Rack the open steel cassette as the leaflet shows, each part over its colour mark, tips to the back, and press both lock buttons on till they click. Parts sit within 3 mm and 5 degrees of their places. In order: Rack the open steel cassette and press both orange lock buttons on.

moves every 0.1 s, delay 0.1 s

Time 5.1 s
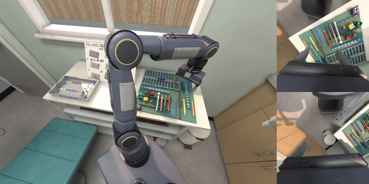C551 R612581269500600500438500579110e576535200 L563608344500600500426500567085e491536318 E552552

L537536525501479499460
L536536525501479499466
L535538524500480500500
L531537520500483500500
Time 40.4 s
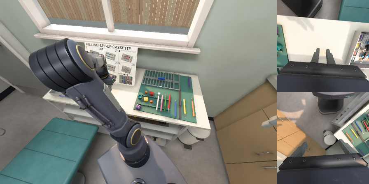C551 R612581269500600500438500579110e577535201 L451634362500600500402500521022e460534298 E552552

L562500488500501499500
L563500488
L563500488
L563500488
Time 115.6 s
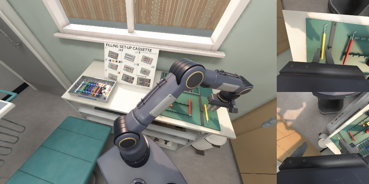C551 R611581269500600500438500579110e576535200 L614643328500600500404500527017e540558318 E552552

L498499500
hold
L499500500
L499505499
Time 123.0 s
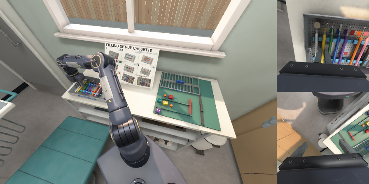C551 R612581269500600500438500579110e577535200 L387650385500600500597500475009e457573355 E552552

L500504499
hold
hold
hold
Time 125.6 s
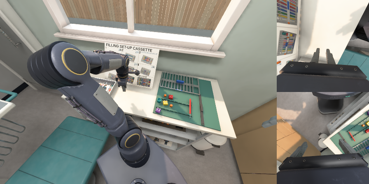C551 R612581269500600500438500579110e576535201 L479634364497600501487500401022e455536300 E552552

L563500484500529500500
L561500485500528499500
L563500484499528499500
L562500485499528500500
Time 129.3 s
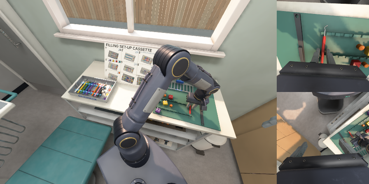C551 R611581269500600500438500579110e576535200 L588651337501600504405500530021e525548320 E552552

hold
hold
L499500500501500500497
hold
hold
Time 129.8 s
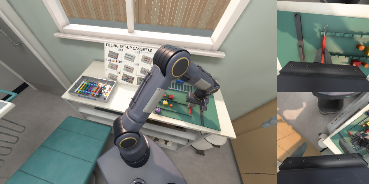C551 R611581269500600500438500579110e576535200 L588651338501600504405500530009e525548320 E552552

L499491499
L497480500500499500500
L489467502500494499500
L477460505500489500500
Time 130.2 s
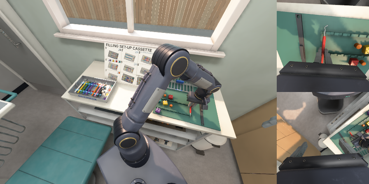C551 R611581269500600500438500579110e576535200 L588647338501600504405500530009e523546320 E552552

L460470509500480500500
L445487512499472500500
L438496514499469500500
L437498514499469500500
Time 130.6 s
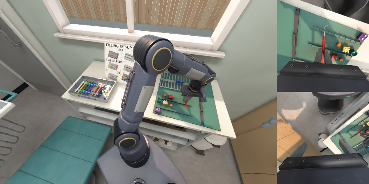C551 R611581269500600500438500579110e576535200 L572635342501600504400501501009e507538317 E552552

L438499514500469501500
L438499514500468501500
L437499514500468500500
L438499514499469500500
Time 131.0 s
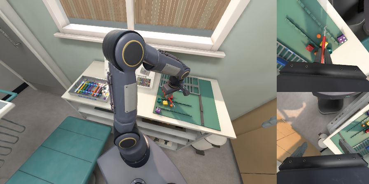C551 R612581269500600500438500579110e576535200 L545635348499600503411501454009e487534314 E552552

L436499515499468500500
L437499514500468501500
L438499514500468501500
L438499514500468500500
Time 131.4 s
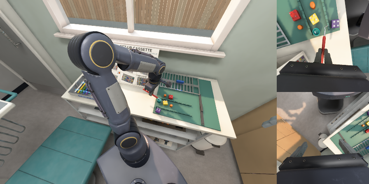C551 R612581269500600500438500579110e576535200 L518634354498600501442500418009e468535310 E552552

L438499514500468500500
L437499515500468501500
L438499515500468501500
L439499515500469500500
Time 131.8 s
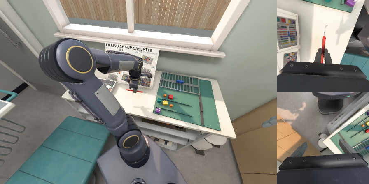C551 R612581269500600500438500579110e576535201 L491634361498600500488500401009e457536303 E552552

L438499515501469500500e499499496
L439499514501469501500
L437499515500468501500
L438499515500469500500
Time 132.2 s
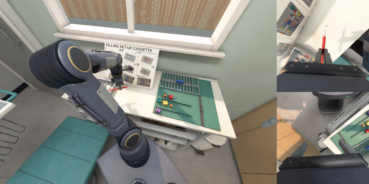C551 R612581269500600500438500579110e576535200 L464635368499600499535500406009e457536301 E552552

L441499514501470500500
L441498514501470501500
L442498514501471501500
L443500514501472501500
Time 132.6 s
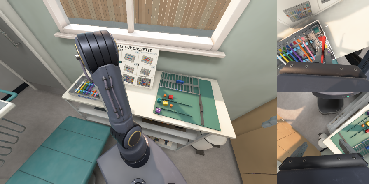C551 R612581269500600500438500579110e576535200 L437634374500600499574499433009e475536319 E552552

L446504513501473500500
L452510511501475500500
L465518507501482500500
L484525502501492500500
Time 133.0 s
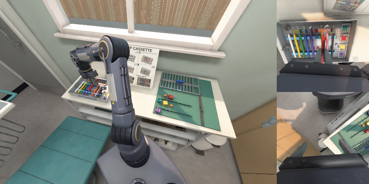C551 R612581269500600500438500579110e576535200 L414636380500600499595500468009e476550341 E552552

L496522499
L500515498500500501500
L501507499
hold
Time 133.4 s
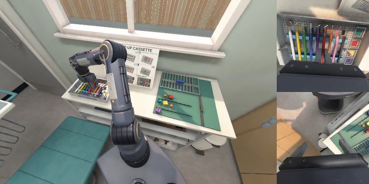C551 R612581269500600500438500579110e576535200 L410646381500600500597500475009e473556347 E552552

L500499499
hold
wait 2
L501499498
hold
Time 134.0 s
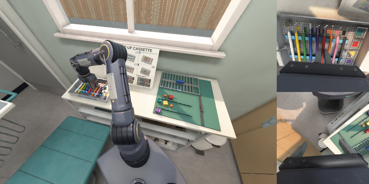C551 R612581269500600500438500579110e577535200 L410647381500600500597500475009e473557347 E552552

hold
L500506498
L501512498
L501512499
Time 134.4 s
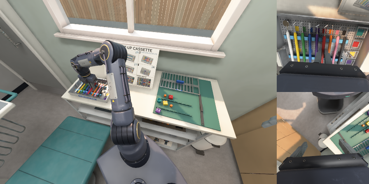C551 R612581269500600500438500579110e576535200 L410649380500600499597500475009e473557348 E552552

L500508499501499500505
L499505499
L500502499500500500500
L500500499
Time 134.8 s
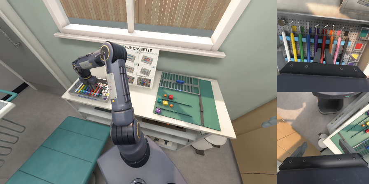C551 R612581269500600500438500579110e577535200 L410652381500600500597500476014e473558349 E552552

hold
hold
L500489499
L501478498500501500500
L508463497500505500500
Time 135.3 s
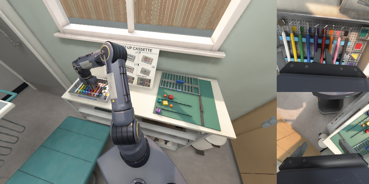C551 R612581269500600500438500579110e577535200 L410651381500600500597500476014e473558348 E552552

L518455495500511500500
L536465490500522500500
L551484485500531500522
L559495483500536499500e489466436
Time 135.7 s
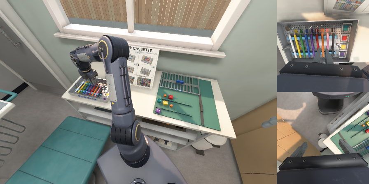C551 R612581269500600500438500579110e577535200 L419635379499600500591501458014e478546336 E552552

L564499483499539499500e467474430
L564500483499540500500
L564500483500540500500
L564500483500540500500
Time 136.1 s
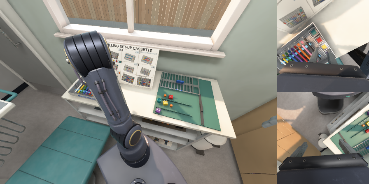C551 R612581269500600500438500579110e576535201 L446634372500600500554500416036e466535308 E552552

L563499484500539500500
L563500484499538500500
L564500482499539499500
L562500483499538499500
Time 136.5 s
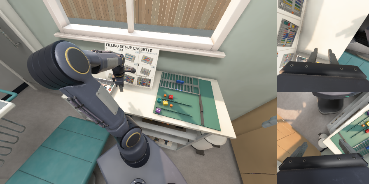C551 R612581269500600500438500579110e576535201 L474634365499600501496501400036e456536300 E552552

L564500483500539499500
L564500483500539499500
L563500483499539499500
L563500484499539500500
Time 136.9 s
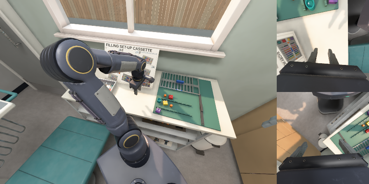C551 R612581269500600500438500579110e576535200 L502634358500600501441501419036e459536305 E552552

L564501484500539500500
L563503484500538499500
L559506485499536499500
L549511487499530499500
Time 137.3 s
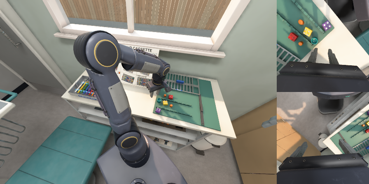C551 R612581269500600500438500579110e576535200 L530635351499600501406500467036e475534313 E552552

L539515490500524499500
L524514494500514499500e528503505
L510512498500506499500
L502507499
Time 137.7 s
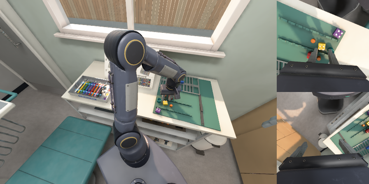C551 R611581269500600500438500579110e576535200 L547641346500600500400500502036e491535317 E552552

hold
hold
L499499500500500500500
L499501500
L499509501
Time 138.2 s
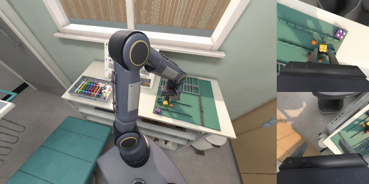C551 R611581269500600500438500579110e576535200 L548643346500600500400500504036e493536317 E552552

L499517501
L499518501
L499515500500500500485
L499509499
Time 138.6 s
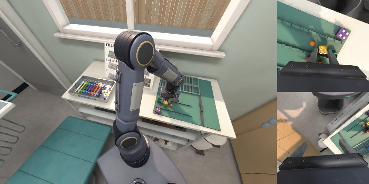C551 R612581269500600500438500579110e576535200 L548649346500600500400500504036e497537319 E552552

hold
L500500500
hold
hold
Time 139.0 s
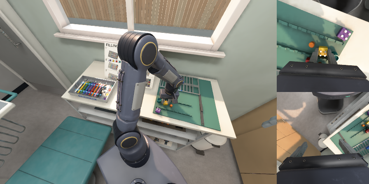C551 R611581269500600500438500579110e576535200 L548651347500600500400500504029e499537320 E552552

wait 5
L499500500
hold
hold
L499490500
L497478500500501500500
L488464501500505500500
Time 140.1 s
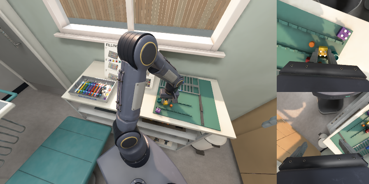C551 R611581269500600500438500579110e576535200 L547650347500600500400500504029e498537319 E552552

L476457504500511500500
L458468508500520500500
L442486511500527500500
L433496512500530501500
